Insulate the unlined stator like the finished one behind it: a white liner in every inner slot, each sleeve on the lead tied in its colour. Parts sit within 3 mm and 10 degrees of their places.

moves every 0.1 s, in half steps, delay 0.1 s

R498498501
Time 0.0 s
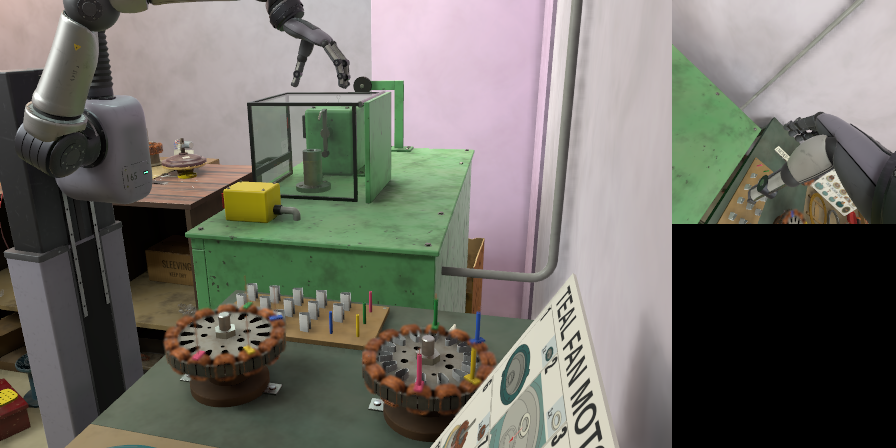C518 R494523517500600500593500464081t513490603i518589604m503590605r489590602e398487509

Rm500499500
Ri498500500m500484499r500491501
Ri496500500m500463488r500464495
Ri496500500m501452468r502446473
Ri497500500m502463463r502455456
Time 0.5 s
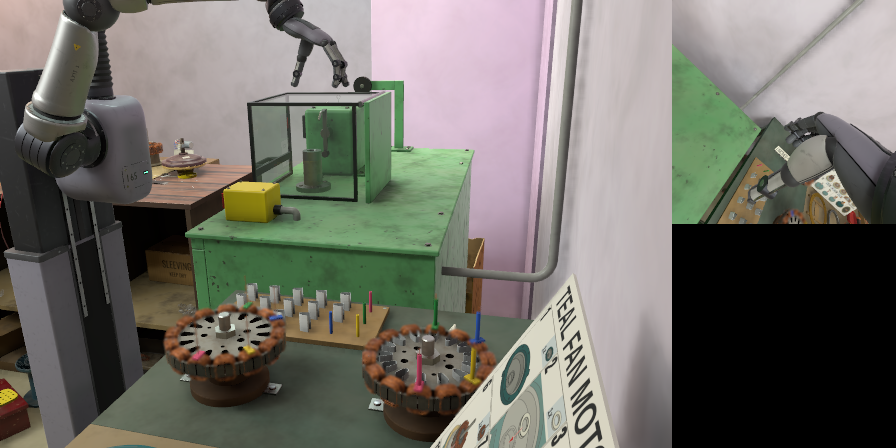C518 R493522517500600500593500464069t513490603i514589604m504554594r489556597e398487508

Rm502482471r502478459
Rm501495487r501496477
R500500503m500498494
Rm500500496r500500497
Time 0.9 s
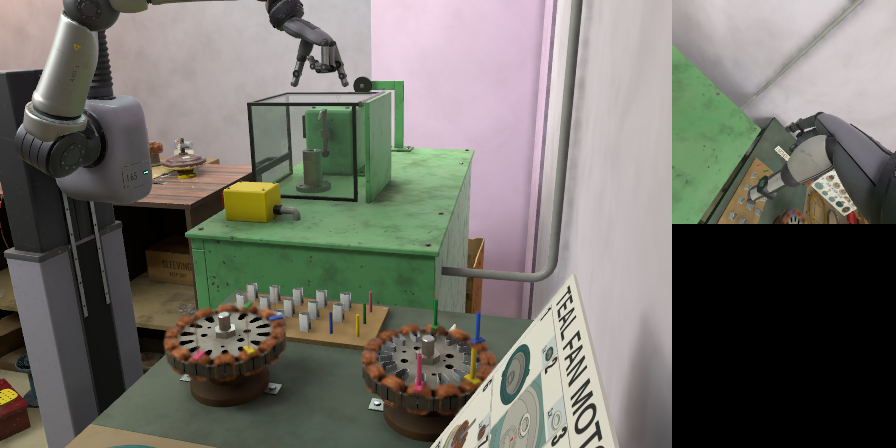C518 R493522517500600500593500464061t513489603i513589604m505536566r492534557e398487508

R500502503
R498506501503506503500
R496518498507514505500
R492532497512524508500e509506489
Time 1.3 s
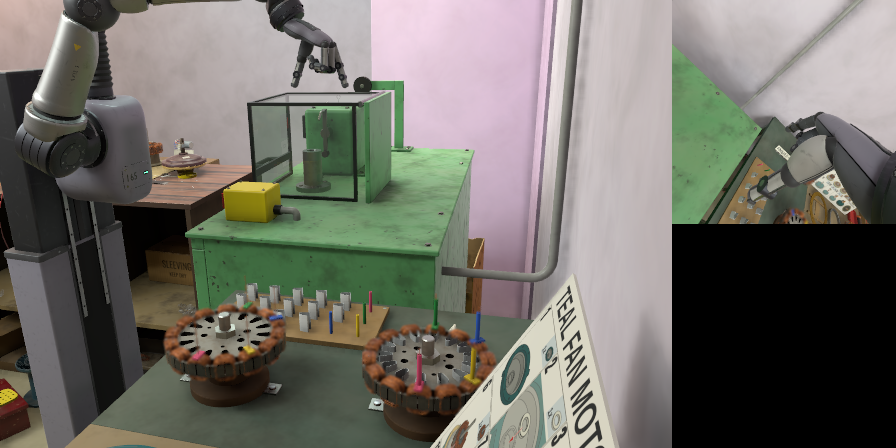C518 R493523517499600501593501462061t513489603i513589604m505537563r491534555e398487509

R488546495516534512500e511510482
R482558495520546514500e516514478
R479568491520556517500e518516479
R474578488520566517500e522518476
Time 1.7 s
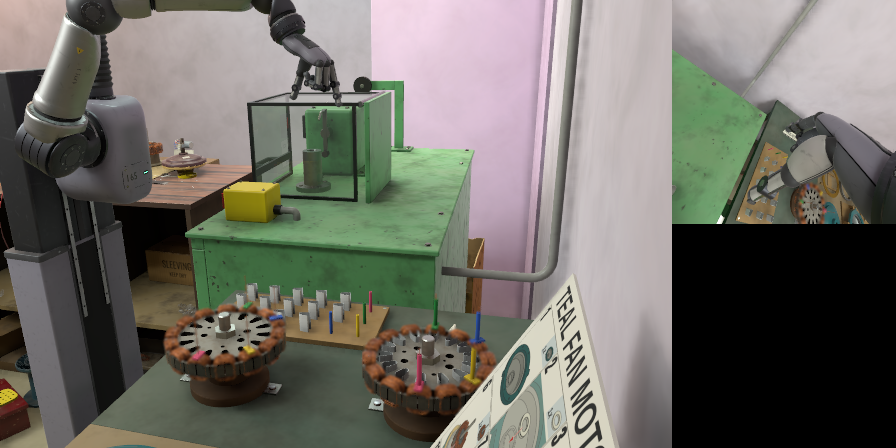C518 R491533516493599513579514441061t513489603i513589604m505537563r491534555e401489506

R468582485517574520500e525522473
R464586483514582519500e526524472
R462586480509588516500e528528471
R456584477502592514500e526530469
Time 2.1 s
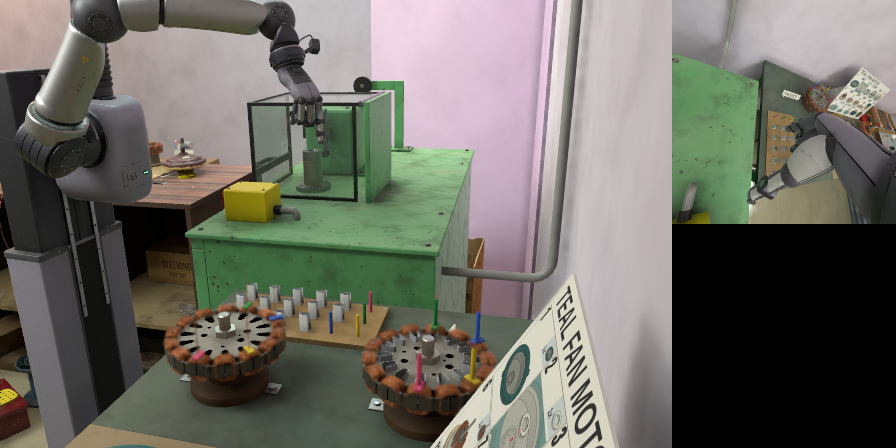C518 R486546514491596525549526417061t513489603i513589604m505537563r491534555e404492502

R454580474494592511500e526532469
R452572473488592508500e526532469
R452566470481588503500e525532471
R452558470477584501500e523534472
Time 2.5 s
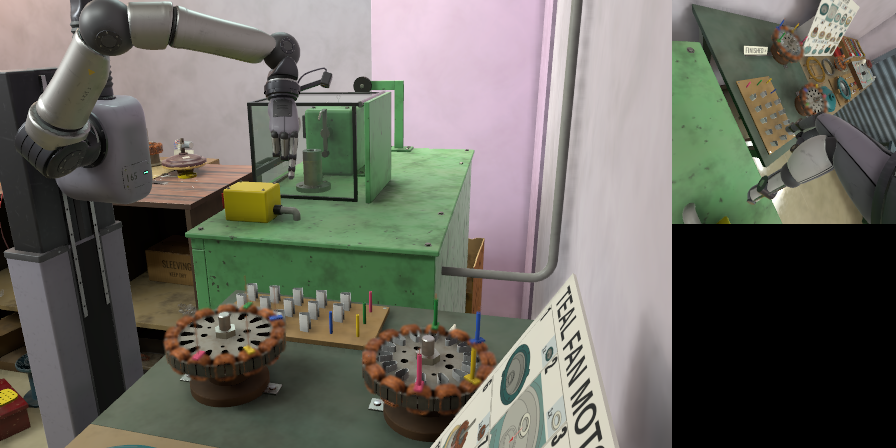C518 R477561509501597524490524403061t513489603i513589604m505537563r491534555e409498495

R454550468472576498500e520532474
R457540471470570497500e518532479
R462532475471560494500e517528480
R468526478472552492500e514526483
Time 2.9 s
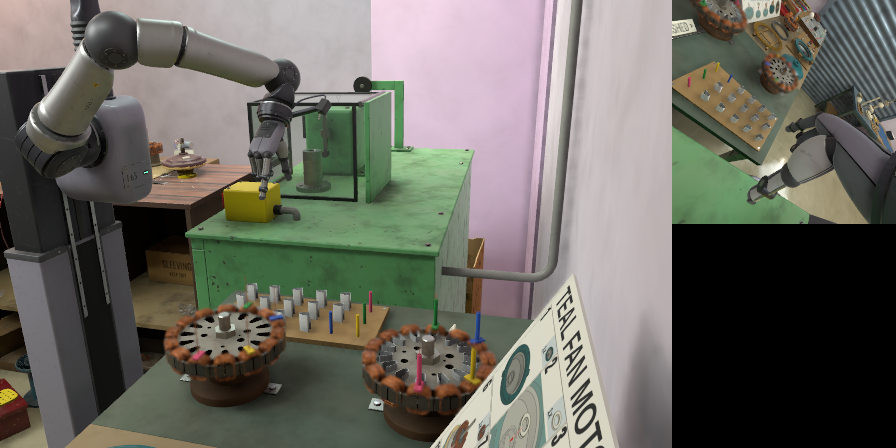C518 R471568503508599508454511412061t513489603i513589604m505537563r491534555e412502492

R473518481475542493500e511520485
R477514486479532494500e509516489
R484506490485520495500e506512492
R490504495492512497500
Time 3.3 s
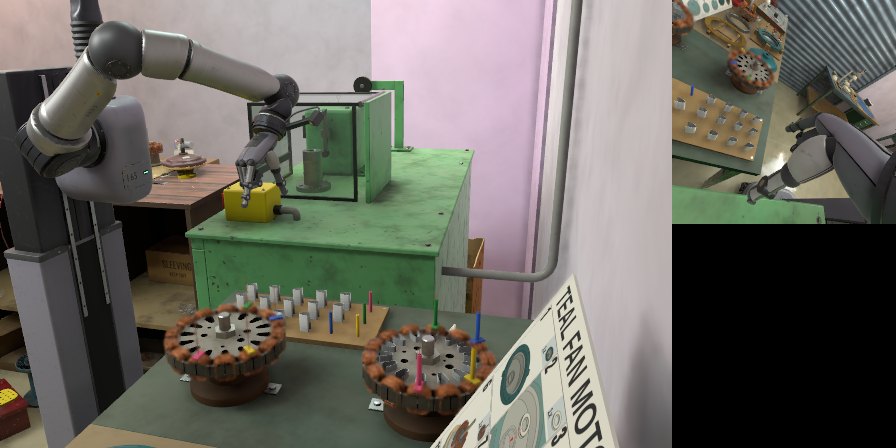C518 R467571500512599491435501424061t513489603i513589604m505537563r491534555e414506489

hold
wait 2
R500498503
hold
hold
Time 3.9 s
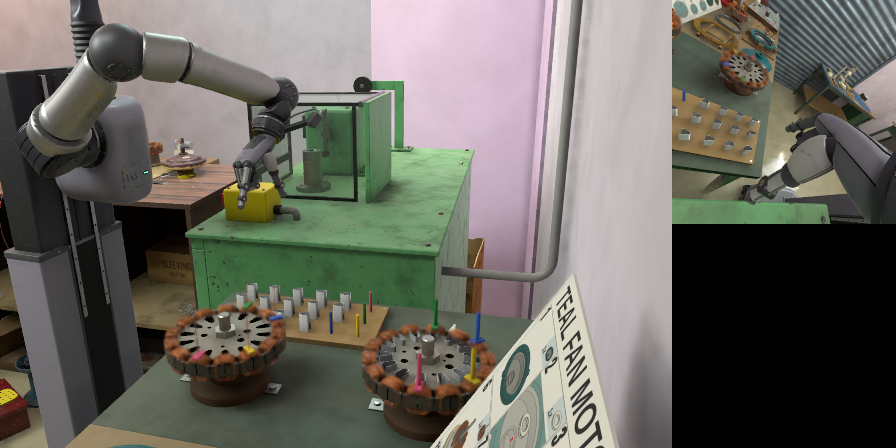C518 R466572499513598488432500427061t513489603i513589604m505537563r491534555e414507488

R498496504
hold
hold
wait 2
R500500503 B501493505
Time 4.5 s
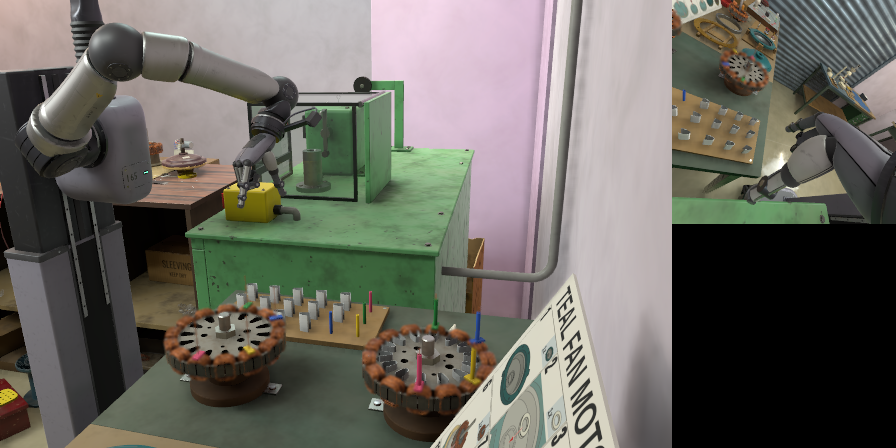C518 R466571499513598488432500427061t513489603i513589604m505537563r491534555e414507489

B502481513
R499500498 B504466524
B505453532
B507444539
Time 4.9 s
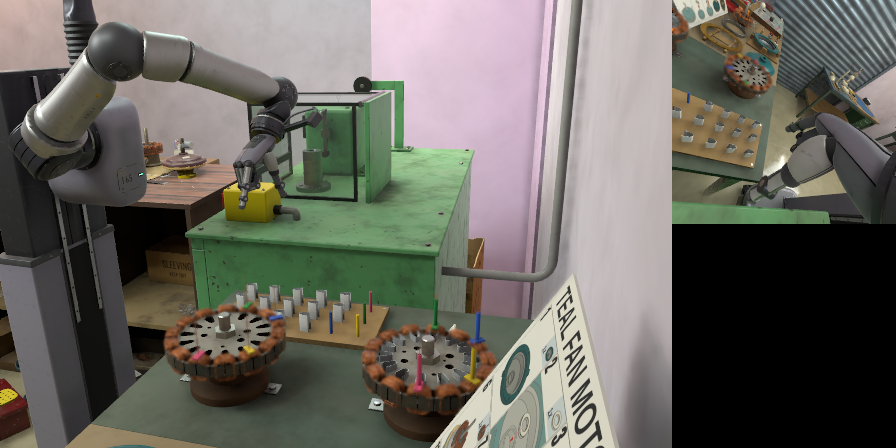C518 R467571494514598489437500423061t513489603i513589604m505537563r491534555e415507480

B508439542
B509439543
B508443541
B507450536
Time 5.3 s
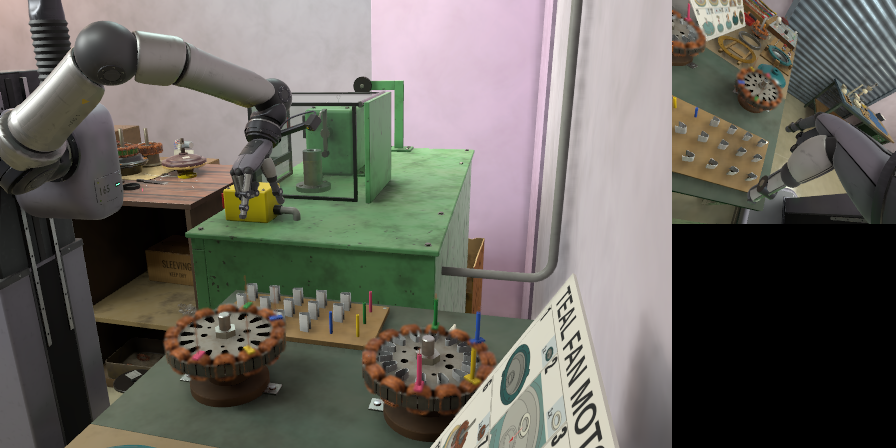C518 R468571483515598491445500416061t513489603i513589604m505537563r491534555e418507466

B505461528
B503475518
B501490507
hold
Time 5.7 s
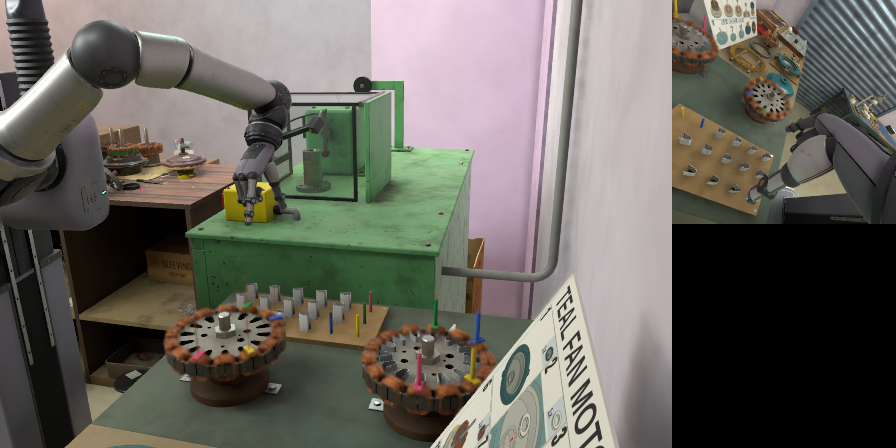C518 R470572476515599492452501412061t513489603i513589604m505537563r491534555e423507454

hold
hold
hold
hold
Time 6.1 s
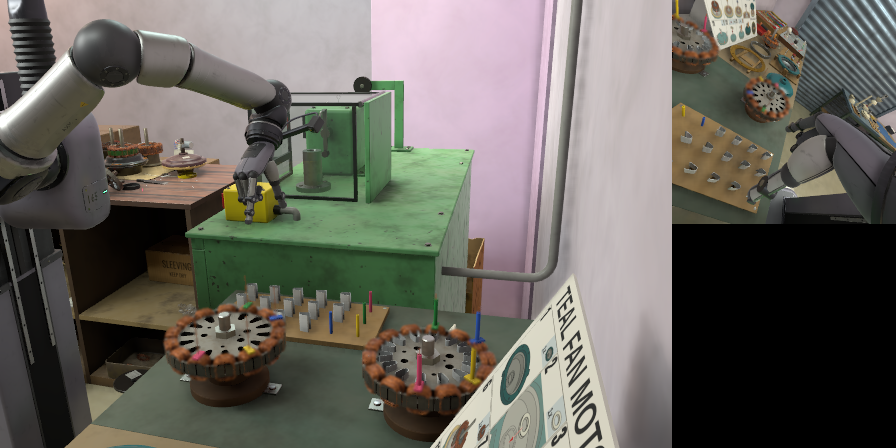C518 R470571477515598492451500413061t513489603i513589604m505537563r491534555e422507454

hold
hold
R498480501t500508501i500492501e490484507
R500470496500498500500t500512501i500489501e483474511
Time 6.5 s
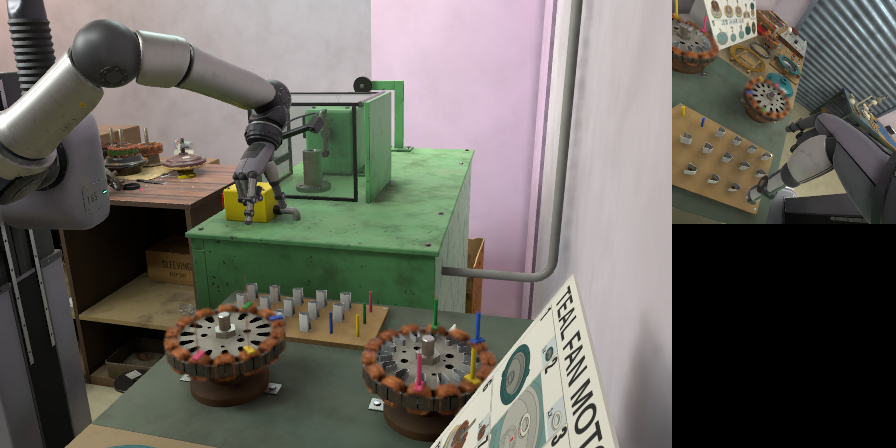C518 R470571477515598492451500413059t513491604i513587604m505537563r491534555e422506454

R505498475500494500500t500513501i500487501e487484497
R509548452500488500500t500512500i500487500
R514596432500480500500t500512500i500487500
R518620426500476500500t500513500i500488500
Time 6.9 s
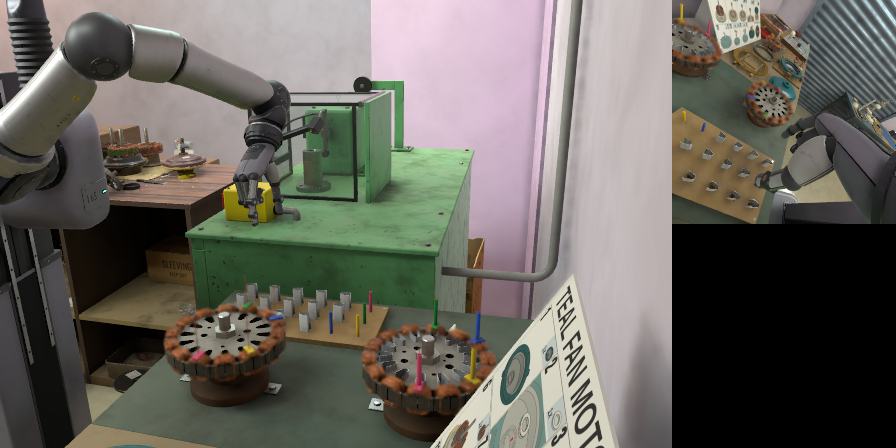C518 R471574472516598492455500411037t513505605i513572605m505537563r491534555e421504454

R514622432500476500500t500512500i500489500
R511612443500478500500t500510500i500495500
R507596461500484500500i500495500
R505580475499488498500t500505499i500491499m500500499
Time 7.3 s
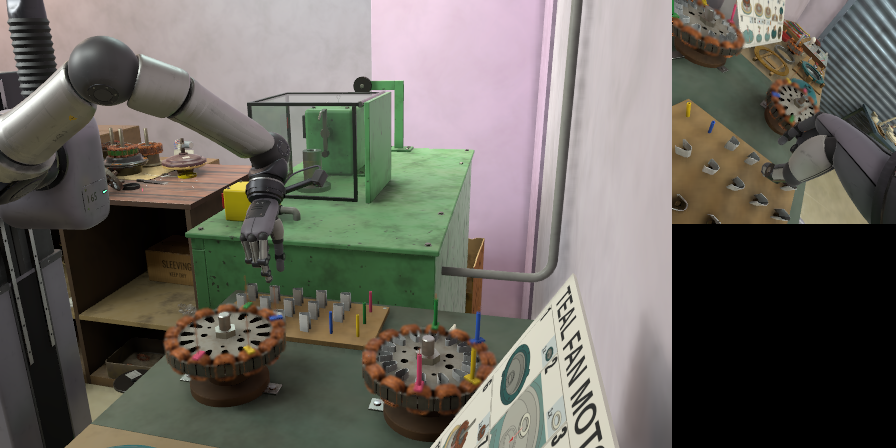C518 R474594460516599495468500405018t513518605i513561605m505537563r491534555e423512447

R503556487t500501500i499498500m500500499
R500536496t500508498i500492498r500500499
R498520501500498500500t500499500i500503500m500500501r501500500
R498510501m500500501r501500500
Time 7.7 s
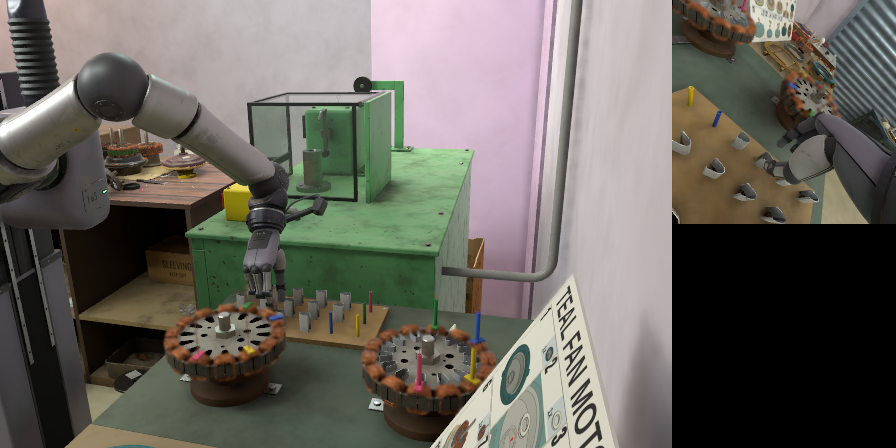C518 R475604458517598495472500404010t513523604i513555604m505537562r491534555e426517445

Rr500500501
hold
hold
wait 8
R498510505t500504500i500497500
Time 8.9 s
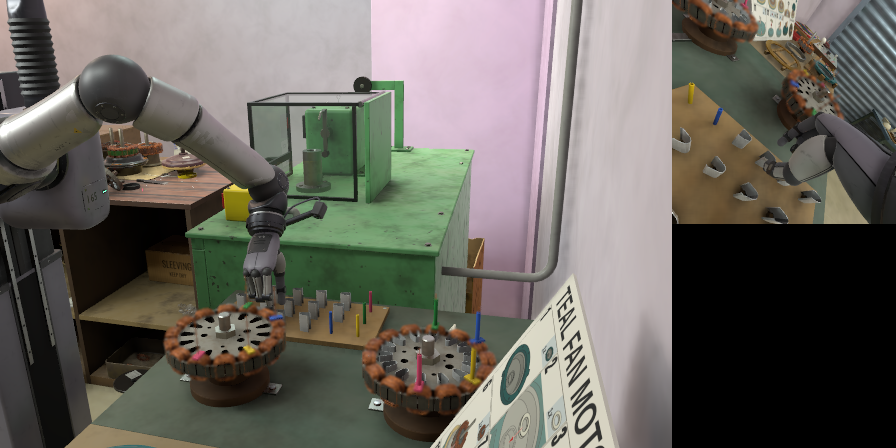C518 R475605457517598495472500404015t513520604i513558605m505537563r492534556e426518445

R499520507
R499522507t500504500
R500516504t500504500i500497500
Ri500497500
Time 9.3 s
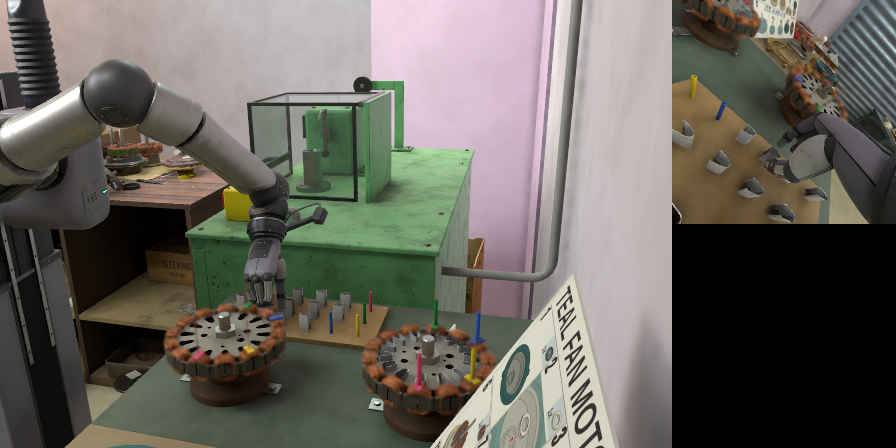C518 R475608458517598495472500404010t513524604i513556605m505537563r492534556e428519446

Rt500503500
Rt500503500i500497500
Rt500503500i500497500
Rt500503500i500497500
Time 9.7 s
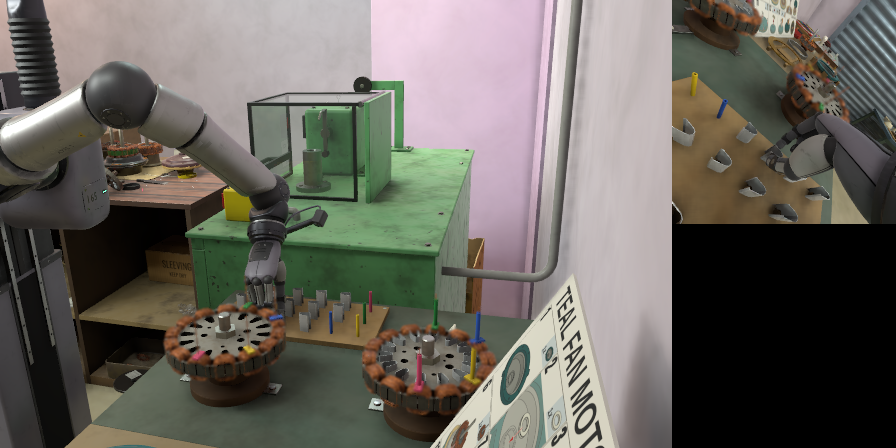C518 R475609458517598495472500404004t513528604i513552605m505537563r492534556e428520447

R498496501t500503500i500496500
R498478501t500503500
R497454499499502498500t499504500i500496500
R496420488498506496500t500502499i500498499m500500499r500500499
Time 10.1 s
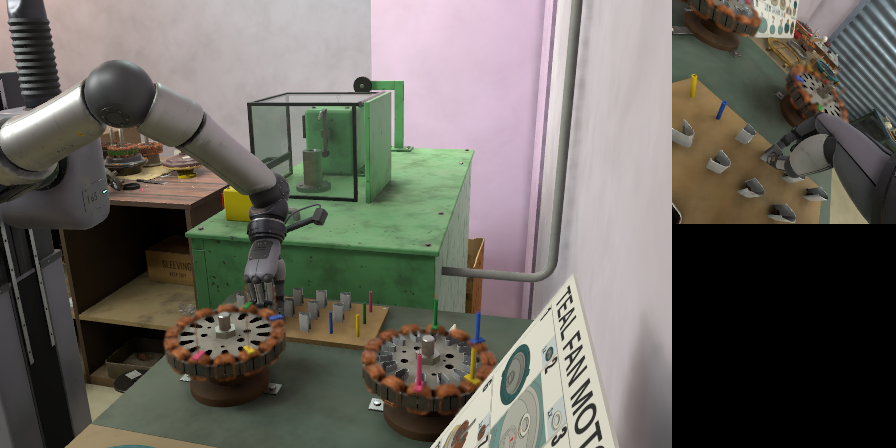C518 R475606458517598495472500404001t513530605i513550606m505537563r492534556e427518446

R493392472496510493500m500500498r500500498
R487382435495514491500
R481392402495518487500t500502499m500500498r500500498
R478418370494520485500i500498500m500500498
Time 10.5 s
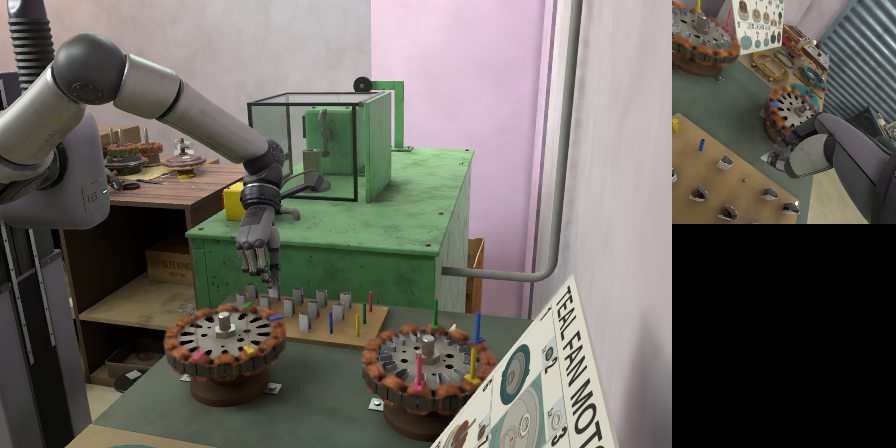C518 R474590451520598492466500406001t513530604i513550605m505537561r492534554e421511442

R477444354494520485500
R479476360494518488500
R483500376493516490500
R493526407494512492500
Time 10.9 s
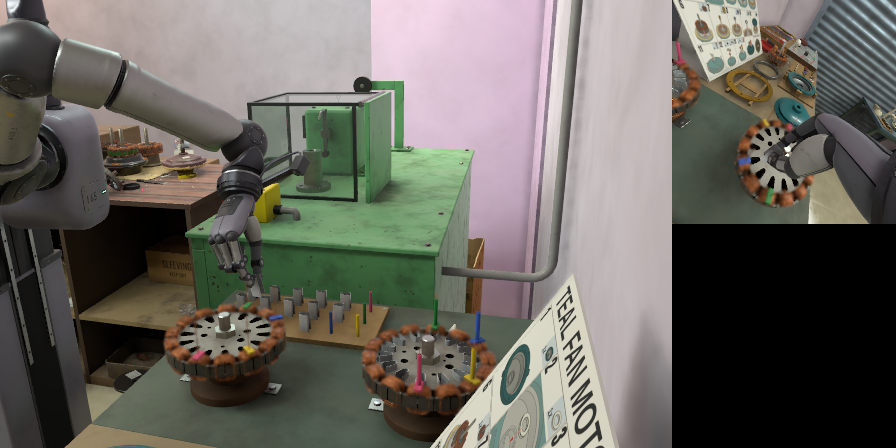C518 R470581427528595487456501410001t513530604i513550605m505537559r492534553e407507429

R500542439
R504544469498504496500
R504536487
R503520496
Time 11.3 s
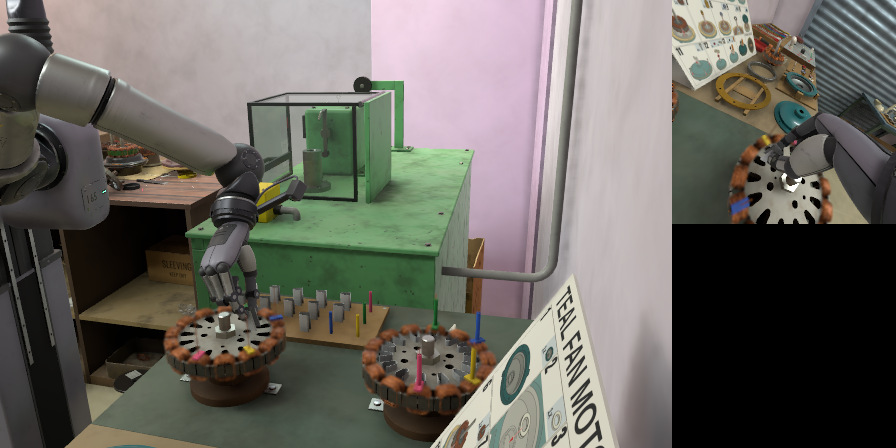C518 R470588416530594484452500412001t513530604i513550605m505537559r492534553e406511424

R500512500
hold
hold
hold
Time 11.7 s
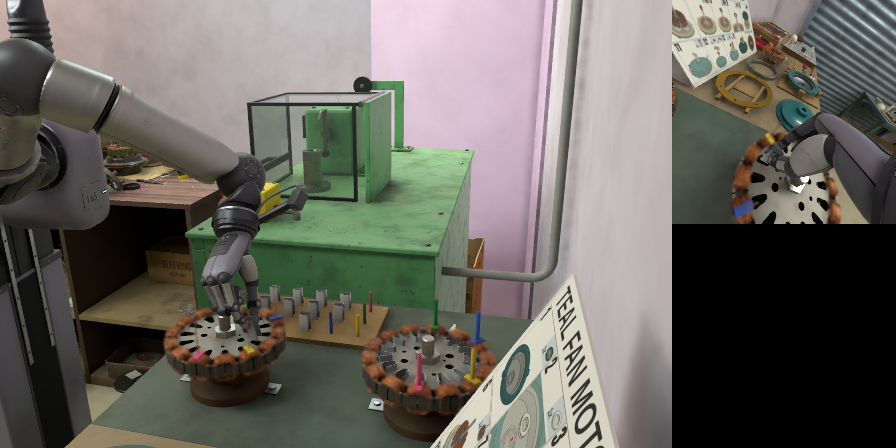C518 R471590416530594484452500412001t513530604i513550605m505537559r492534553e407512424

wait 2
R502500508489510505500
R504502512480516510500
R506504512480516508500
R505504509
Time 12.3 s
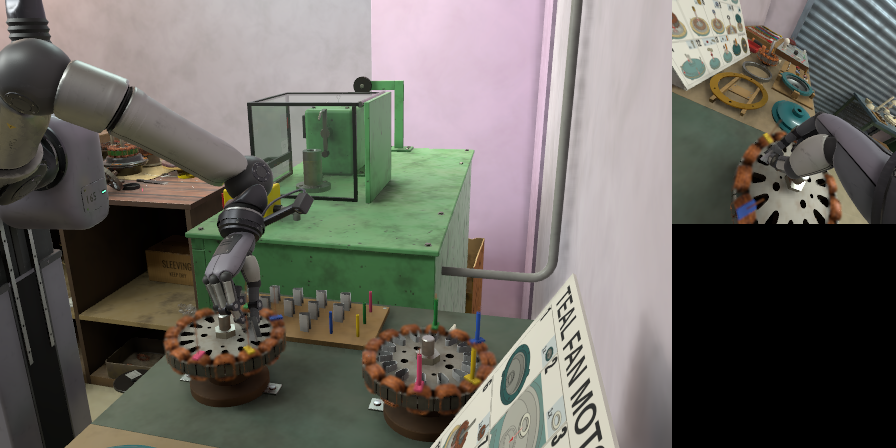C518 R471590416526594476447493415001t513530604i513550605m505537559r492534553e410512427

R499504503494504496500
R496506500
R495504503498500496500
hold
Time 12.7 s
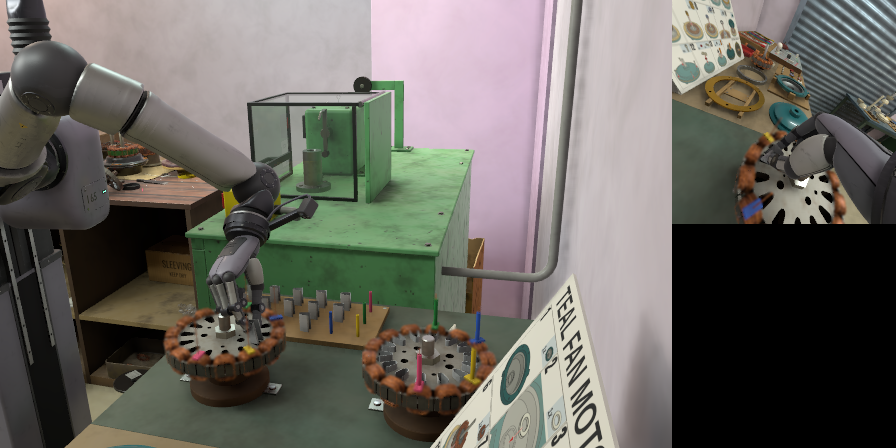C518 R471592416526592472445490417001t513530604i513550605m505537559r492534553e413513430

R499500503504500507500
R504498500508500516500
R506500499512500523500
R508500498513500525500
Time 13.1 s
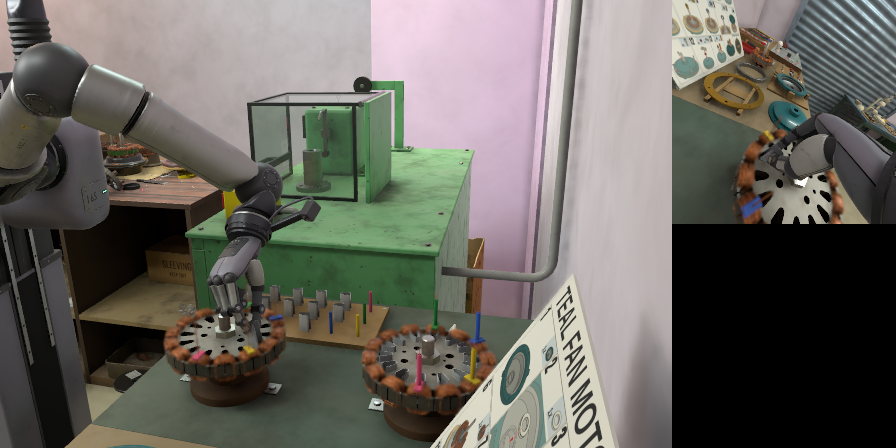C518 R471592417521594474445489417001t513530604i513550605m505537559r492534553e414514430

R508500498513500520500
R505500497509500513500
hold
R500498500502500504500
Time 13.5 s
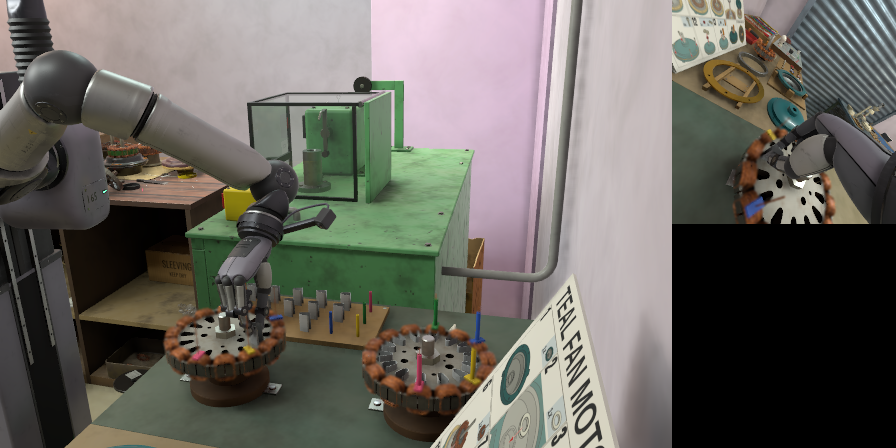C518 R472592416509598481446489416001t513530604i513550605m505537559r492534553e416516431

hold
hold
R499498503
hold
